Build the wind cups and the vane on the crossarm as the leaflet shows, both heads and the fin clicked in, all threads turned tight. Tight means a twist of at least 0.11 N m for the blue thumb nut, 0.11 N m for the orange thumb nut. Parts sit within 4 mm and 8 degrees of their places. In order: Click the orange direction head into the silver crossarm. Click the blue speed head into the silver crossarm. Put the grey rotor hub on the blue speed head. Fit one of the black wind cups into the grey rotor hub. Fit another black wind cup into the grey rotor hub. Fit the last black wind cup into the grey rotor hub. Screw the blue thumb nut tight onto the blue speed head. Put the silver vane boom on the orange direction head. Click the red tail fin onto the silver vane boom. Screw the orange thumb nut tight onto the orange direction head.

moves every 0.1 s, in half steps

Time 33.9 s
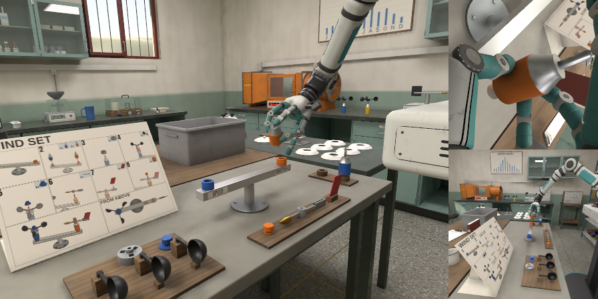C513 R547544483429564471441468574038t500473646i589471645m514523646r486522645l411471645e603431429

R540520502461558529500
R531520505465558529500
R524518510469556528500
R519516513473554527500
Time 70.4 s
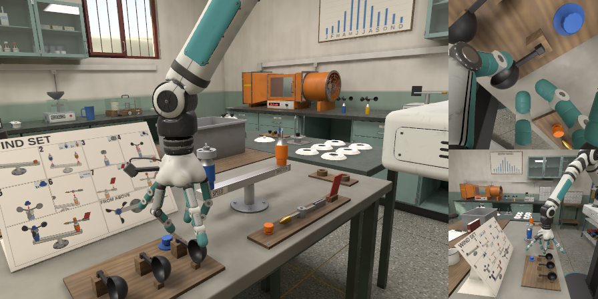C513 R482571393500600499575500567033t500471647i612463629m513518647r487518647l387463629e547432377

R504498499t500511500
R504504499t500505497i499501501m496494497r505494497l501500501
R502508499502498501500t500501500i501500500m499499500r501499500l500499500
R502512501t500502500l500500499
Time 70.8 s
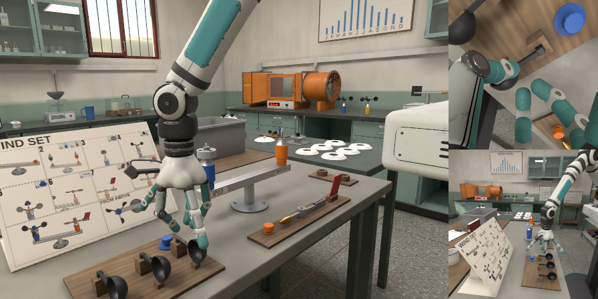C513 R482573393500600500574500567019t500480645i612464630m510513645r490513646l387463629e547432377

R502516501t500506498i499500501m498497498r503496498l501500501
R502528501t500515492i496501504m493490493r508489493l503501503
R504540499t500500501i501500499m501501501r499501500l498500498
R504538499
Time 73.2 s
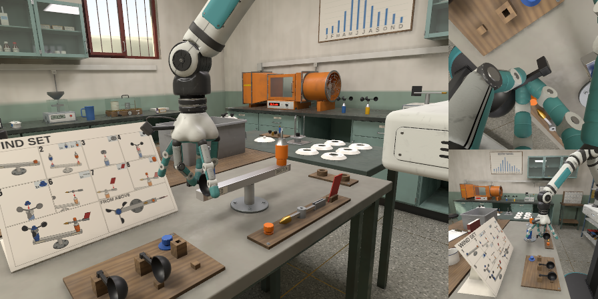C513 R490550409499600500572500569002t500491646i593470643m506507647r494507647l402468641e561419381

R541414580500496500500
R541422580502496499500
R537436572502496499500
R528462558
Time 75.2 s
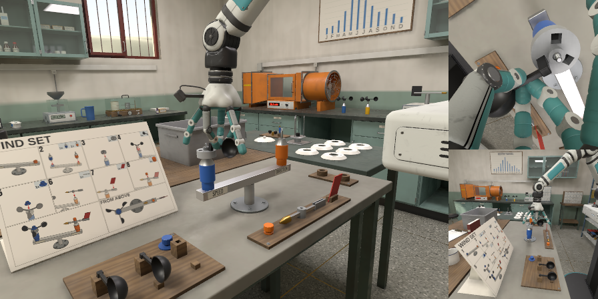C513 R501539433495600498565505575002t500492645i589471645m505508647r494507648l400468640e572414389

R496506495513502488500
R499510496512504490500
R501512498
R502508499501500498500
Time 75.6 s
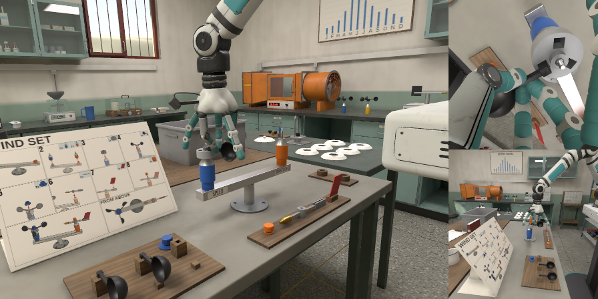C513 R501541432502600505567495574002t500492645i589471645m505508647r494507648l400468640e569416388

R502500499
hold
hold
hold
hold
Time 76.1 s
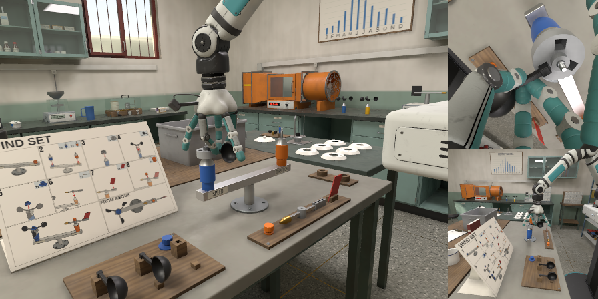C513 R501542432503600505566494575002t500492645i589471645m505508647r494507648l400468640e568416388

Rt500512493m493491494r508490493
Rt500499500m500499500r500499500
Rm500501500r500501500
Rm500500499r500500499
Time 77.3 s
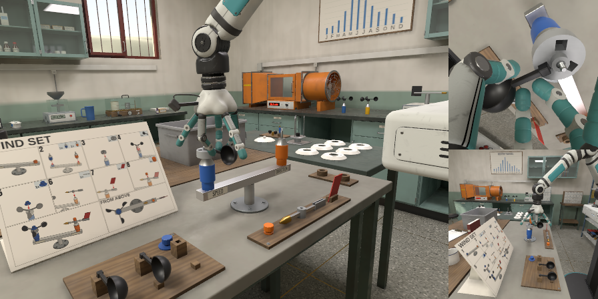C513 R501542432503600505566494575021t500481646i608465633m511515646r489515647l392465633e568416388

R504490499
R504476499l497499497
R500458494i501500499
R493438485i502499498
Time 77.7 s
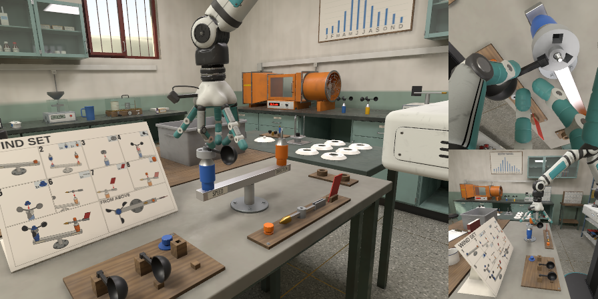C513 R500535431502600505566494575021t500481647i611464631m511515646r489515647l390465632e570414386

R479440467499502502500l496499496
R465464440499504502500l496498496
R450496419498506501500i501500499
R441522409496506501500l496499496
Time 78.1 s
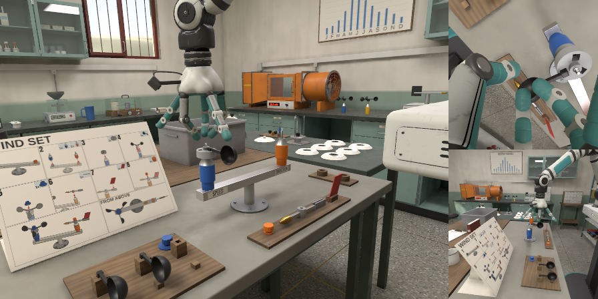C513 R491530417502600504569496572021t500481647i612463630m511515646r489515647l389464631e570412380

R440542405496506501500l497499497
R442552407497506503500
R443558409497504503500i502499498
R444562411497504503500
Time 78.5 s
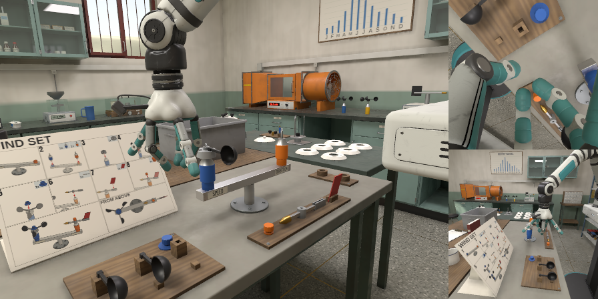C513 R477542396501600502572498570021t500481647i612464630m511515646r489515647l388464630e559419375

R447572416497506503500
R453580422497506503500i501500499
R462584438
R478588461499502502500
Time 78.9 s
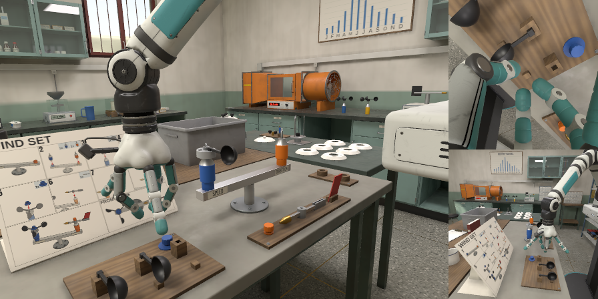C513 R467561381500600501574499567021t500481647i612464630m511514646r489515647l388464630e546431370

R490576482
R498552494
R504526499
R504508501
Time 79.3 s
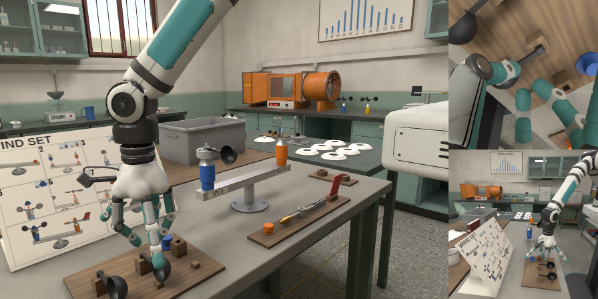C513 R466571379500600501574500567021t500481647i611464631m511514646r489515647l388464630e541439369

hold
hold
R502510501
R502524501498500499500
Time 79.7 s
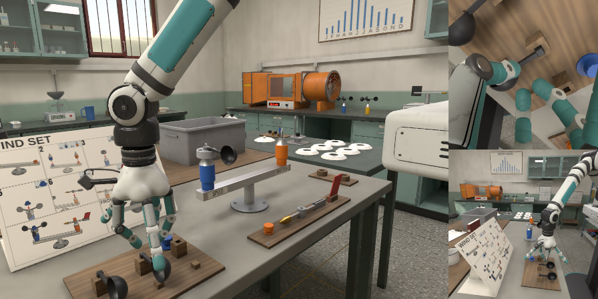C513 R466573379500600500574500567021t500481647i611464631m511514646r489515647l388464630e541439369

R504538501
R504544501
R504538499
R502524499t500502500m499499500r501498500l499500499
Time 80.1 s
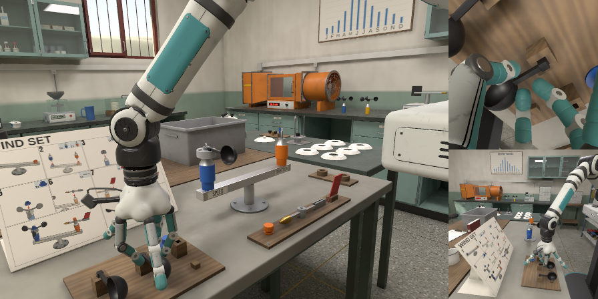C513 R466582379500600499574500567021t500481647i611464631m511514646r489515647l388464630e537445370

R502510499t500505500m497496500r503496500
Rr503496500
R502498499t500505500m497496500r503495500
Rt500505500m497495500r503495500
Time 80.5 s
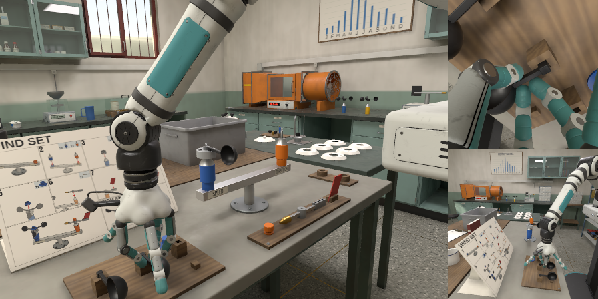C513 R466583379500600499574500567011t500487647i611464631m508511647r492511647l389464631e537447370

Rt500505500m497495500r504495500
Rt500505500m497495500r504495500
Rt500500499m496495501r505493501
Rt500509494i500500499m494493494r506492494l499500499
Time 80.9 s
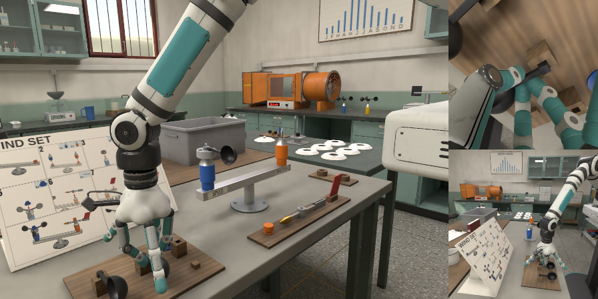C513 R466583379500600499574500567005t500489647i611464631m506508649r494507651l389464631e537447370

Rt500518488i498501502m490486488r511486487l502500502
R502496501t500524483i495502504m486482482r514482480l505501504
R502484499i494502505m487483484r514483483l506502505
R504468501t500522485i494502505m487482485r514482484l506502505
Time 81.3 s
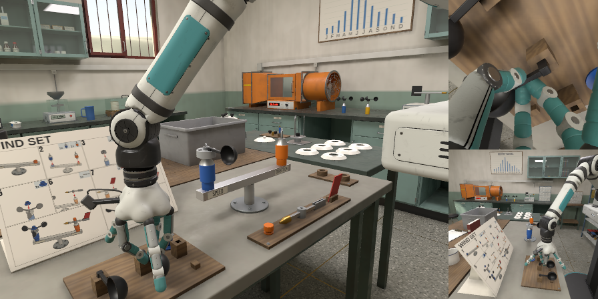C513 R466581379500600499574500567002t500491645i605466636m505508647r494507647l395466636e537446370

R505444503i494502505l506502505
R506422506500496500500l505502504
R509400516500486500500
R515386529500474500500
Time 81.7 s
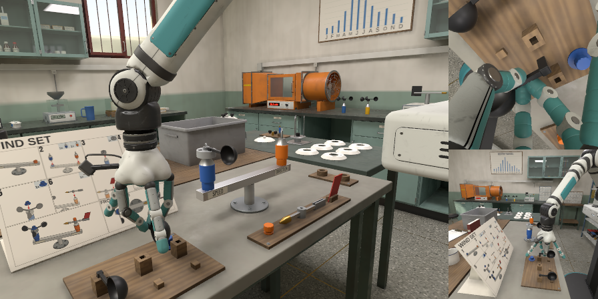C513 R467563382500600499569501572002t500492646i600468640m505508647r494507647l400468640e543435370

R522386546500460500500
R527394561500446500500
R531406576500434500500r513482485
R538418585502426499500
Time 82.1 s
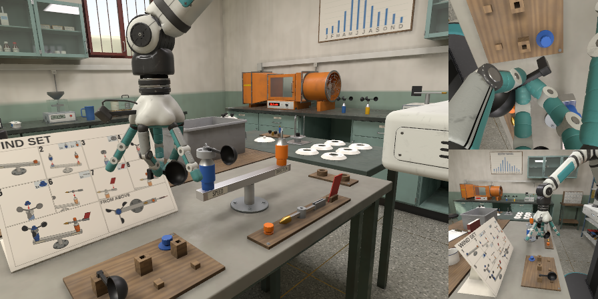C513 R473541397499600499532501595002t500492646i600468640m505508647r494507647l400468640e555423375

R539432588502422499500
R540442590501418498500
R541450592499416498500
R541458594500416500500
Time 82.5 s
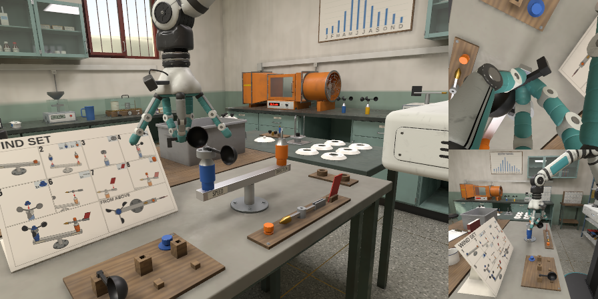C513 R481528417500600499470501595002t500492646i600468640m505508647r494507647l400468640e563417381

R541464594502418501500
R541472592502418499500t500522484r513483486
R541478592500416500500
R541494592500418500500
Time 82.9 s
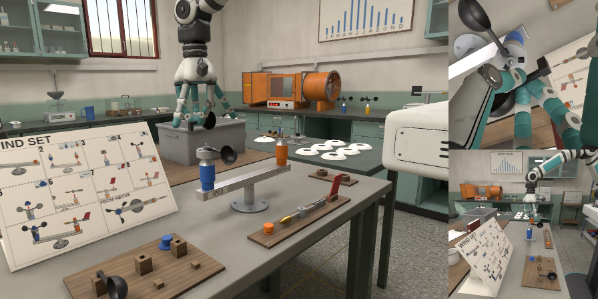C513 R490523438499600499419500559002t500492646i600468640m505508647r494507647l400468640e568416388

R540514584502424499500
R529540560502442499500
R517554537502464499500
R509548516502484499500
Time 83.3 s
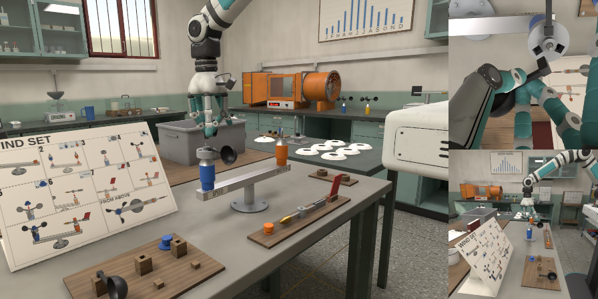C513 R495533450501600499403501525002t500492646i600468640m505508647r494507647l400468640e567421396

R505532503
R504514499501500502500
hold
hold
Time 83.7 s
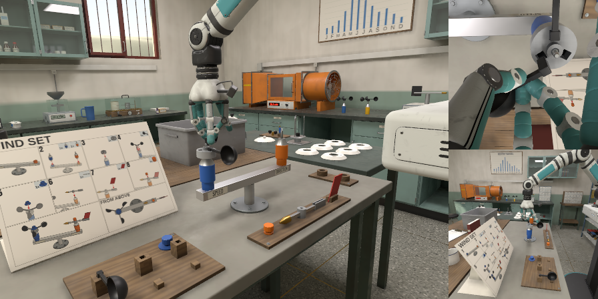C513 R495536450500600500403500525002t500492646i600468640m505508647r494507647l400468640e566422397

hold
R504502499499498496500
R505506496497496490500
R503506497m486481484r512484487
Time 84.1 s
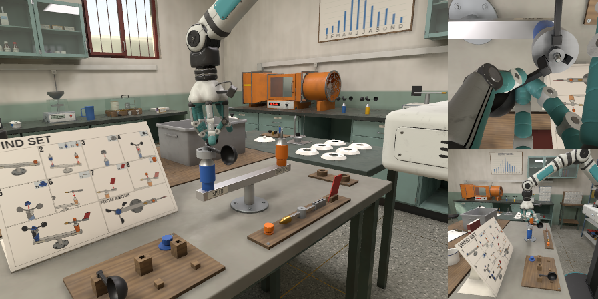C513 R495537450504600498403504523002t500492646i600468640m505508647r494507647l400468640e565424398

R500504500499498498500
R501504502
R501504502
R501504502501498504500
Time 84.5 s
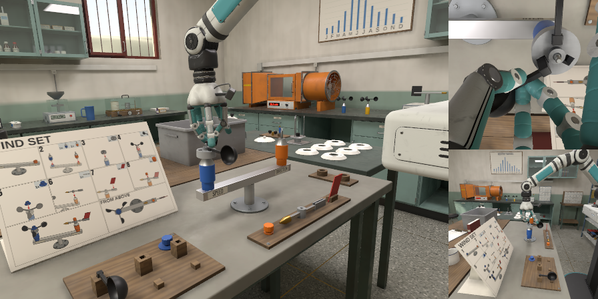C513 R495538450504600498403505522002t500492645i600468640m505508647r494507648l400468640e564425398

R502502501503496510500
R508502498505498515500
R510506497504500520500
R508510498503500516500
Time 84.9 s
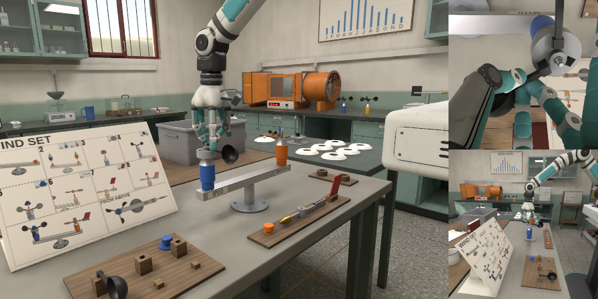C513 R495540450493600501402493521002t500492645i600468640m505508647r494508648l400468640e567422397

R504512499502498508500
R502508499
R502502499
hold
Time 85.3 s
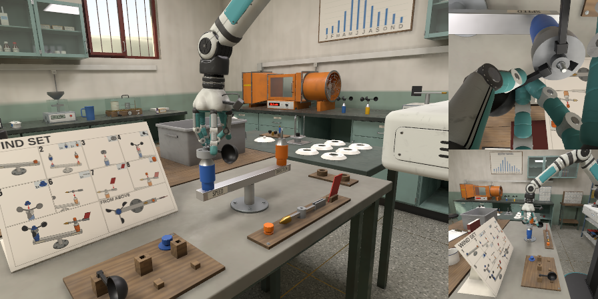C513 R495542450491600502402491520002t500492645i600468640m505508647r494508648l400468640e567421397

hold
Rt499523484
hold
hold
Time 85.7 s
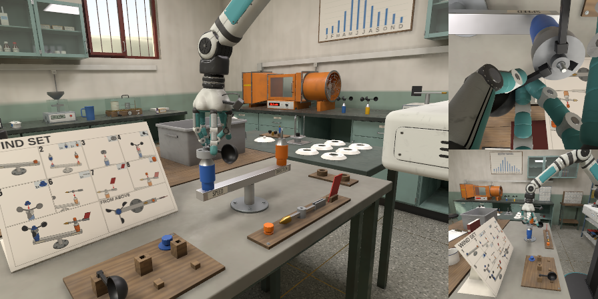C513 R495542450491600502402491520002t500492645i600468640m505508647r494508648l400468640e567421397

hold
R504500499
hold
hold
hold
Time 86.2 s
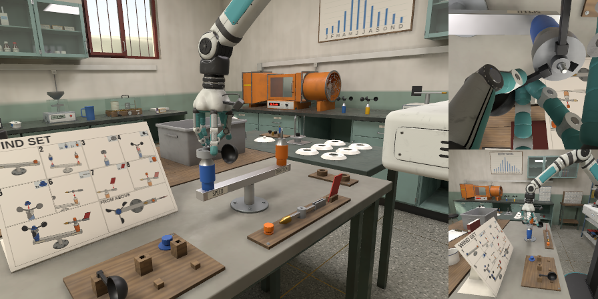C513 R495542450491600502402491520002t500493645i600468640m505508647r494508648l400468640e567421397

R502498499500498500500t500512493m493489493r507492495
Rt500499500m500499500r500499500
Rm500501500r500500499
Rm500500499r500500499
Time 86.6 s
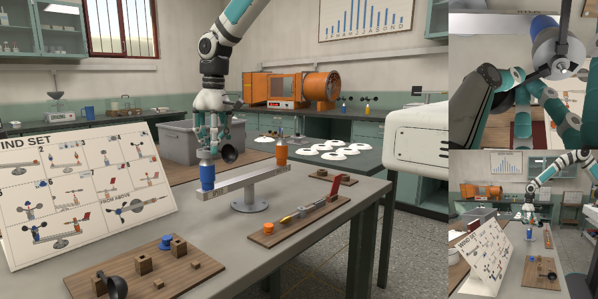C513 R495542450491600501402491519006t500490646i600468640m506510648r493509648l400468640e567421397

Rt500500499m500500499r500501499
Rm500500499
Rt500496499i501500499m502503499r498503499l499500499
Rt500490500i507498495m504505499r496506499l494498495
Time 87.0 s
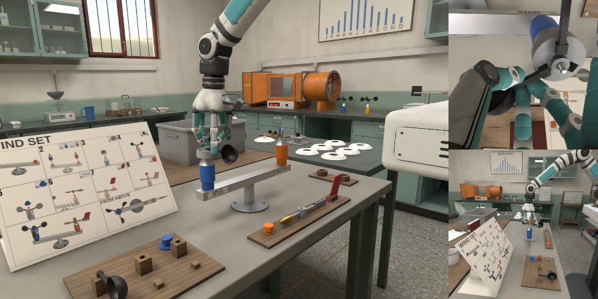C513 R495542450491600501402491519010t500488645i600468640m507512647r492511647l401468641e567421397

Rr497505499l495498496
Rt500495501i508497493m503503500l488496490
Ri507497494l489496491
Rt500501501i506498494l492497493
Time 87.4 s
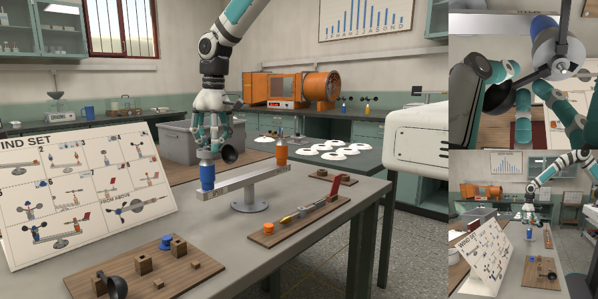C513 R495542450491600501402491519022t500481646i610464632m510515646r489515647l393465634e567421397

R504490499
R504476499l496499496
R503450495504502507500
R499422490512506517500i502499498
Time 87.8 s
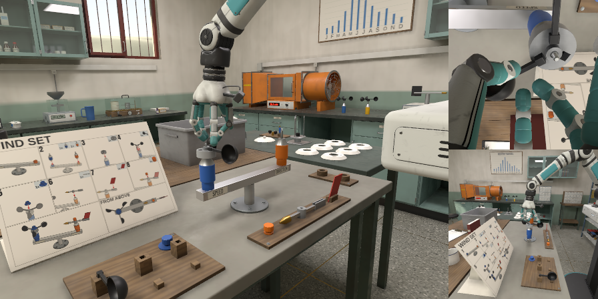C513 R495534450487599504403487520021t500482647i608465633m511515646r489515647l388464630e570418395

R492408475514518527500i502499498
R484410453512534532500
R472432435504546534500
R461464420491554534500
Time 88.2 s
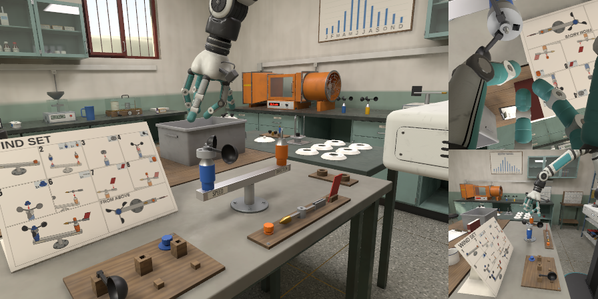C513 R489518438467593517418463544021t500482647i608465634m511515646r489515647l388464629e582406382

R457488413483560534500
R456506409476562532500
R457520406469562528500
R455530407463560524500
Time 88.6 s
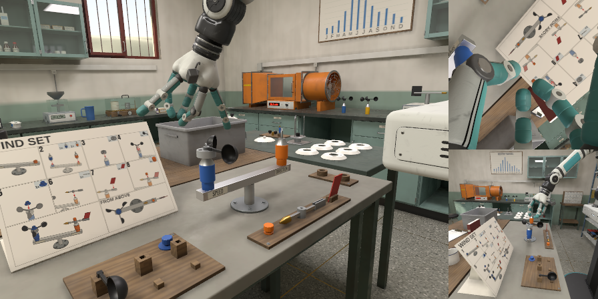C513 R478520418455588518458461582021t500482647i608465634m511515646r489515647l388464629e583404375

R453538406461560516500
R454542410461558508500
R457540415461556501500
R459540419461554495500
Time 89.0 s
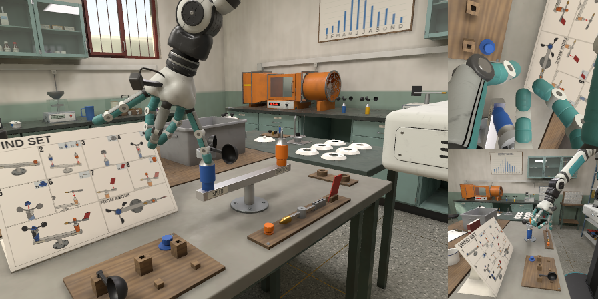C513 R468530398459590512500487599021t500482647i608465634m511515646r489515647l388464629e573409371

R459542419464556486500
R456548417466558479500
R453558414469562474500
R453566414474564468500
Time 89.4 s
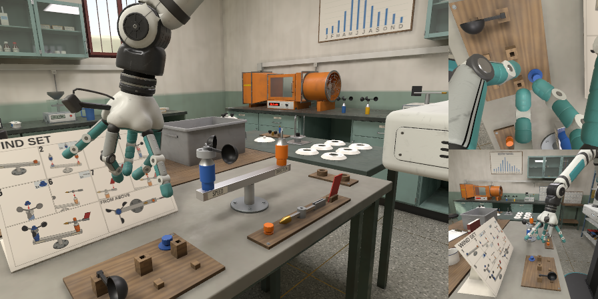C513 R458542379479598503545506589021t500482647i608465634m511515646r489515647l388464629e557420368

R457578421481560466500
R464586429490552467500
R477592451496538478500
R487592472498522492500
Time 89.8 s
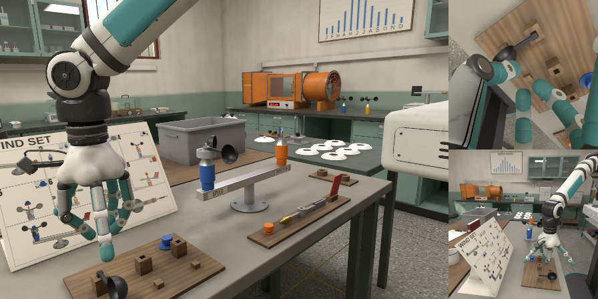C513 R451562366501600500573499568021t500482647i608465634m511515646r489515647l388464629e538443363

R497572490498510501500
R501546498
R502522499
hold
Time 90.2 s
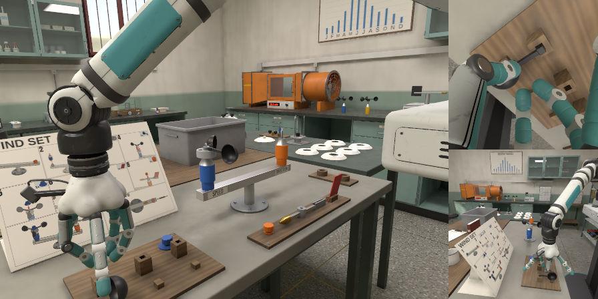C513 R450572365501600500575500566021t500482647i608465634m511515646r489515647l388464629e534451362

hold
hold
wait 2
R502508501501500502500
R502522501
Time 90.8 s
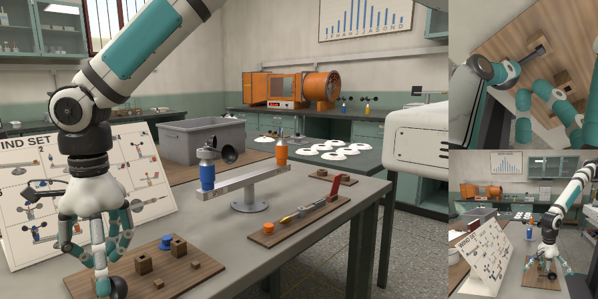C513 R450573365500600500575500567021t500482647i608465634m511515646r489515647l388464629e534451362

R502536501
R502542501
R504536501
R502524499t500502500i505498495m500499500r501498500
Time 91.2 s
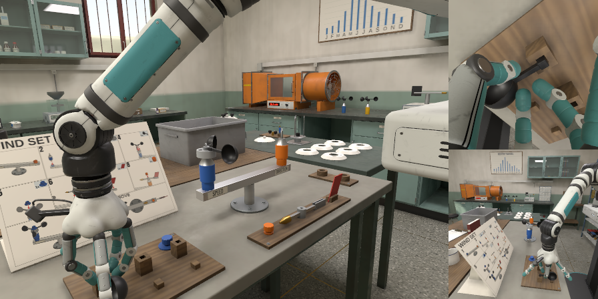C513 R450581366500600500575500567021t500482647i608465634m511515646r489515647l388464629e532456363

R502510499t500505500m498496500r503496500
Rt500505500m498496500r503496500
Rt500506500i504499496m498496500r503495500
Rt500506500m497495500r503495500
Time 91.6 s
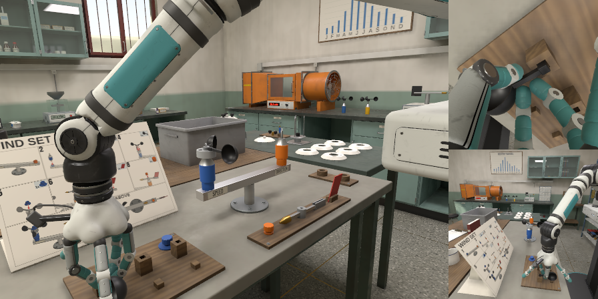C513 R450583365500600500575500567012t500487647i609464633m508512647r492512647l388464629e532458363

Rt500506500r503495500
Rm497495500r504495500
Rt500500499m496494499r501499499
Rt500503498m498496499r502497498
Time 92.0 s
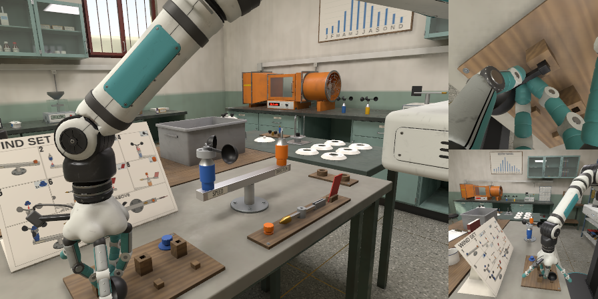C513 R450583365500600500575500567006t500490648i609465633m507509648r493509648l388464629e532458363

Rt500513493i503499498m494492494r507491494l502500502
Rt500521487i499500500m490487488r512485488l505501504
Rt500526482i496501503m487482484r515481484l506502505
R502494499t500524483i494502505l506502505
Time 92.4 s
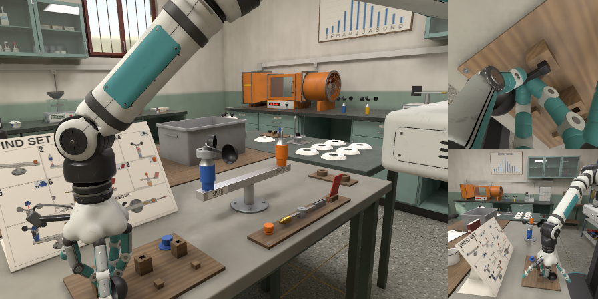C513 R450583365500600500575500567003t500492647i608465633m506508647r494508647l392465633e532458363

R502482499i494502505l506502505
R504466501500498500500i494502505l506502505
R506440505501492502500i494502504r513481484l506502504
R508420512501478502500i495502504l506502504
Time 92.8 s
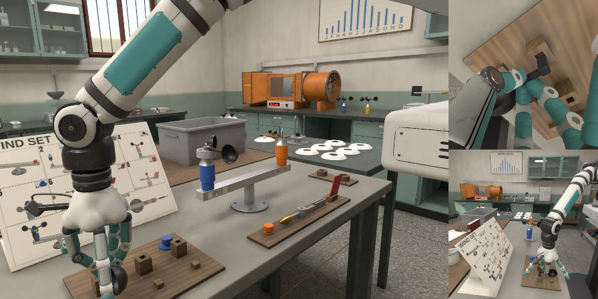C513 R450576366499600500573500569003t500492647i601467639m506508647r494508647l398467638e534452363

R515408529500450500500i497501502l506502504
R524410545501424498500i497501502m487483486l507502504
R526424553502412499500i501500500l507502504
R528440552500408500500
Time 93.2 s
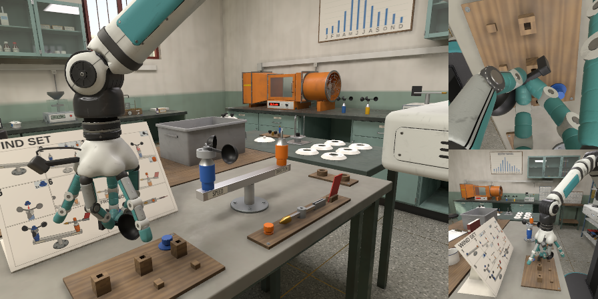C513 R454557375499600500530500595002t500492647i596469643m506508647r494508647l406469643e541439367

R526452553499408498500r513480484l504501502
R526460553501408498500i501500499l503501501
R526466551502408499500i498501501
R526466551502408499500i497501502m488483486
